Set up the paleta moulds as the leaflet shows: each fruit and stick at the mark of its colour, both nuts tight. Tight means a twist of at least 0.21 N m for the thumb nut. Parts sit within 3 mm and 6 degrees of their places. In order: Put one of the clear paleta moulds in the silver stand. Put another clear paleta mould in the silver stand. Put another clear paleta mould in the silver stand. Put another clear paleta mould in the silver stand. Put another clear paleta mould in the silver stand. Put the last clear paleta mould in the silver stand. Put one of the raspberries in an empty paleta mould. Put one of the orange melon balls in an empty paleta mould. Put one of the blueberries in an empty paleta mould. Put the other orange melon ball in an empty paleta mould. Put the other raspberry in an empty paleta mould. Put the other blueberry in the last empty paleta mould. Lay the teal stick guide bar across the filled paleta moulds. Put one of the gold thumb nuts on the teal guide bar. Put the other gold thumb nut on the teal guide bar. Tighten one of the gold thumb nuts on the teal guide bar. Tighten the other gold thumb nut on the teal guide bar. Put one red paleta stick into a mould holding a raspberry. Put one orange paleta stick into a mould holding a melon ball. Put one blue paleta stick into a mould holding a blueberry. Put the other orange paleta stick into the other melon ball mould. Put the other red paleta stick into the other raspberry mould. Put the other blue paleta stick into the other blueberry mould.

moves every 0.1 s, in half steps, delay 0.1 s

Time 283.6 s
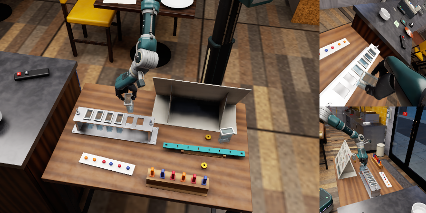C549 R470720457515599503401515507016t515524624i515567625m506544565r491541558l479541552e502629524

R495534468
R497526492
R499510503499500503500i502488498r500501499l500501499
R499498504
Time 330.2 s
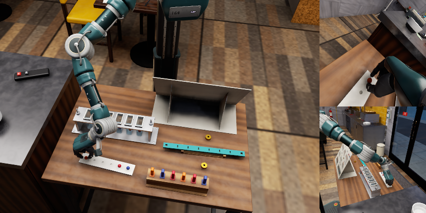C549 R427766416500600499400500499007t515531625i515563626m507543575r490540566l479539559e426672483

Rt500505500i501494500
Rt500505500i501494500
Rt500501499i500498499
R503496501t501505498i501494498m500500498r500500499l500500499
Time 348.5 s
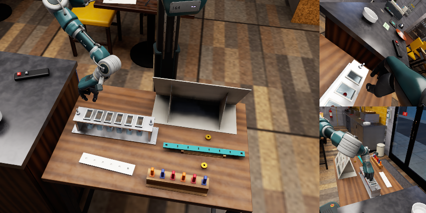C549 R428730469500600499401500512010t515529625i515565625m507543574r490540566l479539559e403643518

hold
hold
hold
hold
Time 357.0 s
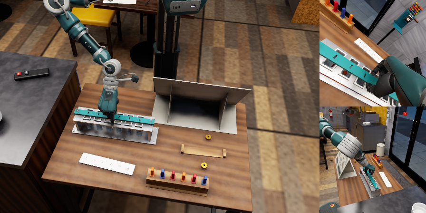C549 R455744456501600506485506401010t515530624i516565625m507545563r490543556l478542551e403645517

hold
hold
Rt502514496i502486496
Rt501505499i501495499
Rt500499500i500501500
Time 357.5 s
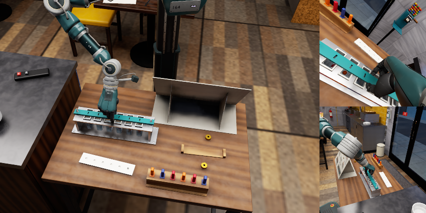C549 R455744456501600505485505401010t515530624i516565625m507545563r490543556l478542551e403645517

R501494502t500499500i500501500
R501476502t500498500i500501500
R503458503t500498500i500502500
R503450503t500496500i500503500m500500501
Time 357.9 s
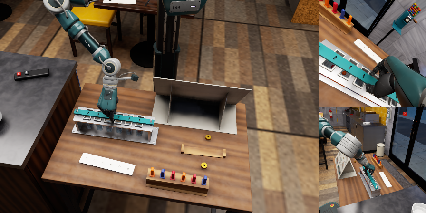C549 R455741456501600505485505401013t515527625i516567626m507545563r490543556l478542551e403644517

R503456503t500496500m500499505r500499502l500499501
R503472501m500500506r500498506l501498505
Ri499500500m500500506r500499504l501497505
Rm499500506r500497504l501499506
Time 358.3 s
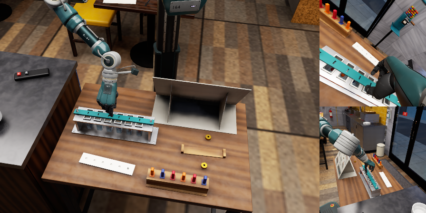C549 R455733456501600505485505401019t515523625i516570626m507544569r490541560l479540555e402640520

Rr500498504
Rm500500501r500500502l500500501
Rt500496501i500505501m500500504
Rt500486502i502516502m499503520r500502500
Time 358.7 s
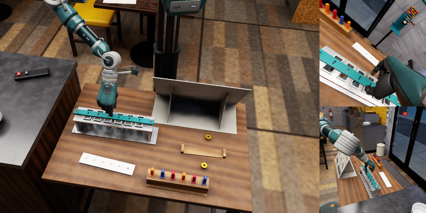C549 R455733456501600505485505401020t515522625i515572626m506544573r490540563l479539557e402640520

Rt500474500i505526500m498522543r500500502l500500501
Rt500471498i504527498m500554546
Rt500478497i506518497m501553529l500500502
Ri505509498m502539508r500500501
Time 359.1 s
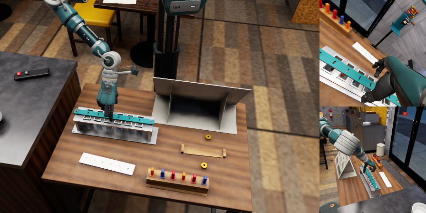C549 R455733456501600505485505401090t515491624i520603625m505589625r490540565l478539559e402640520

Rm501517500r500500501
hold
R504498501t500502501i500495501m500496500
R518490490t500508501i500489501m500489500
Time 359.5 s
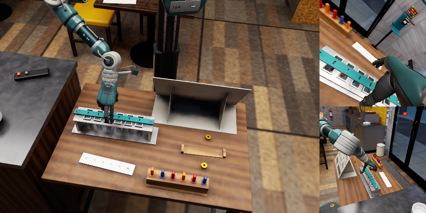C549 R455733456501600505485505401096t515488623i524604625m506605625r490540566l478539559e402640520

R536484475t500513501i500486500m500488500
R564492454t500513501i500489500m500488500e524534443
R584504438i500489500m500488500
R601514426498500501500i500488500m500488500
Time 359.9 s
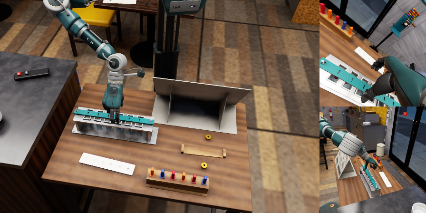C549 R466732447501600505485505401069t515503626i524587626m506588625r490540566l478539559e406646510

R607522424t500503498i500489500m500488500
R611524423496500501500t500508499i500495500m500495500
R613524424t500510500i500496500m500495500
R615528430496502501500t500511500
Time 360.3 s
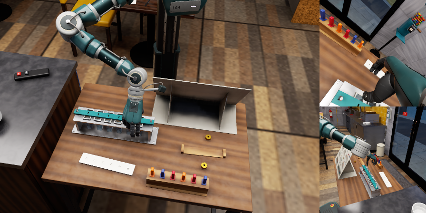C549 R488737431501600504484504401052t515510624i524577625m506578625r490540566l478539559e422660491

R617530434496502501500t500503500i500496500m500496500e603548426
R619532441494500500500i500499500m500499500e608542434
R623532446t499500500e614540445
R627534457496500499500t500507499i500498499m500497499r500500499e620542456
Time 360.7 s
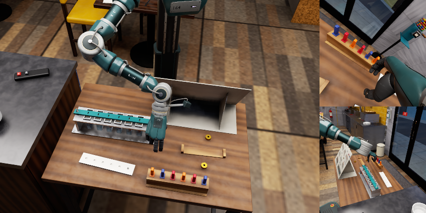C549 R509743420501600502484502401045t515514624i524574625m506575625r490540566l478539559e439667480

R628534467t500502500i500501500m500501500r499500500e625538464
R630538478496500501500t500503500i500499500m500499500e631536475
R629540482496500501500t500500501i500502500m500502500r500500501e635534486
R619544490496500499500t500501500i500501500e630530497
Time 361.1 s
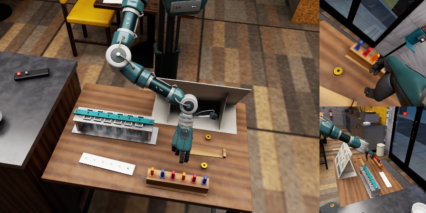C549 R536751413500600501484501401041t515518624i524574625m506574625r490540566l478539559e464675472

R603544491m500501500l501500500
R570542494
R542536498
R517524500
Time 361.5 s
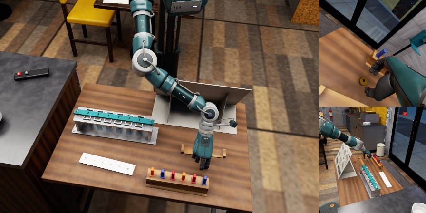C549 R555760411501600500483501401042t515519624i524575625m506576625r490540566l479539559e490681474

hold
hold
hold
hold
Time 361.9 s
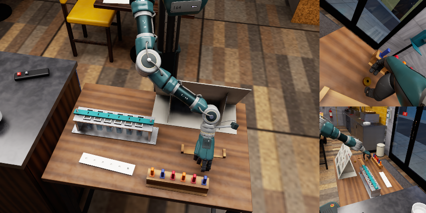C549 R556762411501600500483500401042t515519624i524575625m506575625r490540566l479539559e492681474

R501512502t500503500i500498500m500497500
R501524502t500505500i500495500m500495500
R501528504m500495500
R501524504t500504500i500495500m500495500
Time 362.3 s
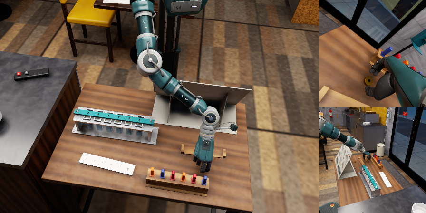C549 R556765411501600500483500401035t515522624i524572625m506572625r490540566l479539559e493682475

R501514504t500504500i500496500m500495500
R501504502t500504500i500495500m500495500
Rt500504500i500495500m500495500
Rt500504500i500495500m500495500
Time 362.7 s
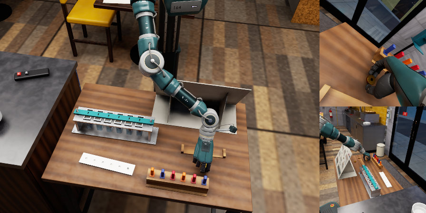C549 R556768411501600500483500401025t515526624i524566625m506566625r490540566l479539559e495684477

Rt500499500i500495500m501500500
R499496503t500503499i500499499m500499499
R494480506500502500500t500508498i499498499m500497498r500500498l500500499
R484460514500506500500t501512497i499498499m499495498r500500497l500500497
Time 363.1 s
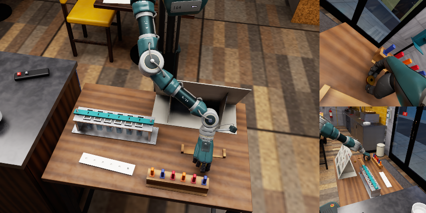C549 R555767411501600500483500401023t515526624i524564625m507565625r490540566l479539559e495683477

R461444528498514501500t501509498m500496499r500500497e436484482
R438438545500526500500i500496499r500500497l501500497e419484486
R419434558500542500500t501509498m500495499r500500497e415488494
R411432565502552499500t501510498i499495499m500494498r500500497l501501498
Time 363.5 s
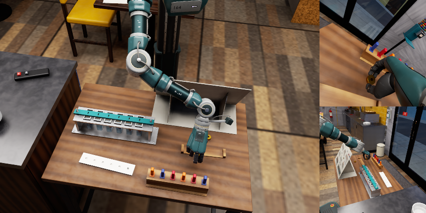C549 R546756417501600499470499404021t515528624i524564625m506565625r490540562l479539556e482681474

R408436569503558501500r500500497l500501498
R405438567503560501500l500500498
R406440569501560502500t501511497r500501497l500500498
R402440571501560502500e436498518
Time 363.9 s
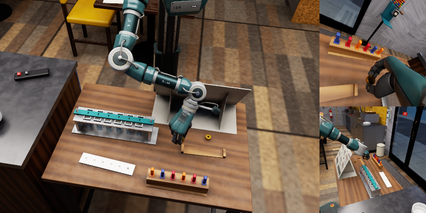C549 R524741431502600498432500427021t515528624i524564625m507564625r490540559l479540553e463681477

R402446571503558501500e435494521
R402454571503556501500i499495498r499501499l500501499e432464505
R411470565503544501500e432448499
R422486555501530504500e437452503
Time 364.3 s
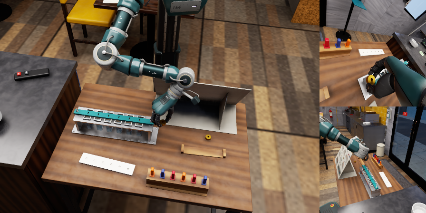C549 R504732445501600498410500457021t515528624i523564625m507564625r490542557l478541552e448675479

R448510539503516503500r500501499l500501499e457480511
R473524525e477498512
R491522512e490504508
R498508505
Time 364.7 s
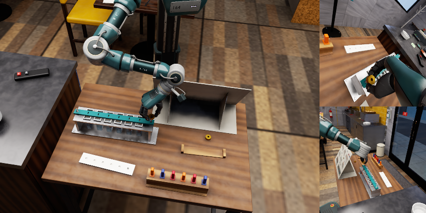C549 R497735450500600499407500463021t515528624i523564625m507564625r490542556l478542551e443673481

hold
hold
R501500504
R503502503
R503506503501500502500
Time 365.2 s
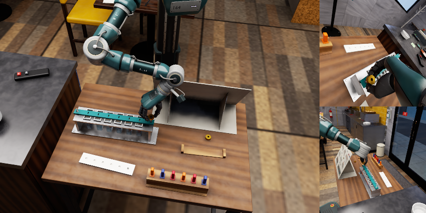C549 R497735450500600499407500463021t515528624i523564625m507564625r490542556l478542551e443673481

R503508501
R501510502
R501510502
R501510504
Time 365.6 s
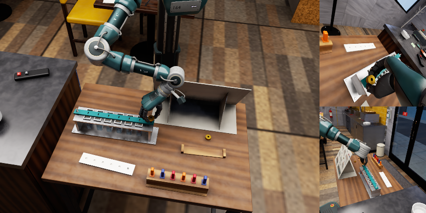C549 R497737450499600500407499463021t515528624i523564625m507564625r490542556l478542551e443674481

R503510503
R503510503
R503506501
Rt500510498
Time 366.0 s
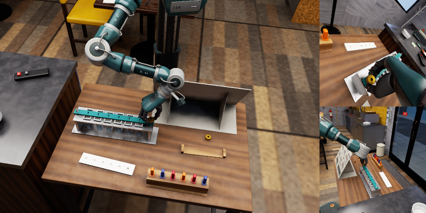C549 R497739450499600500407499463021t515529624i523564625m507564625r490542556l478542551e444675481

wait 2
Rt500506499i500497500m500497499
Rt500501500i500499500m500499500
R503500503t500499500i500501500m500501500
R503496503500498500500t500498500i500502500m500501500
R504474501t500498500i500502500m500502500
R502448495498498501500t500497500i500502500m500502500
R502420482497494499500t500493500i500508500m500509500r500498502l500499501e486458484
